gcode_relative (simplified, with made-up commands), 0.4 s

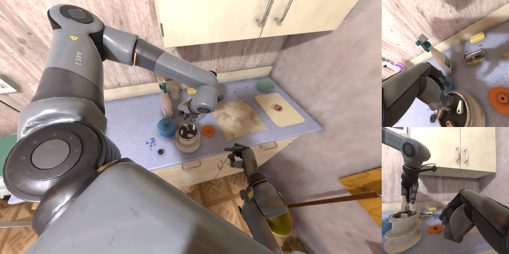R 403 18 140, 26 79 -55, 82 13 56, 0, tips 24 44 80, 23 47 124, 6 44 75, -13 40 67. L 456 244 166, -1 0 -100, -33 -94 1, 22, tips 17 -27 124, 25 -66 125, 6 -66 125, -13 -40 66. Base. Head 30 54. Camera 114 37 644, 51 29 -81, 50 -87 0

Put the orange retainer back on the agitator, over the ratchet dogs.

T2 G91 G1 X5.2 Y2.8 Z-5.1 A-0.2 B0.0 C-13.1 S22.6
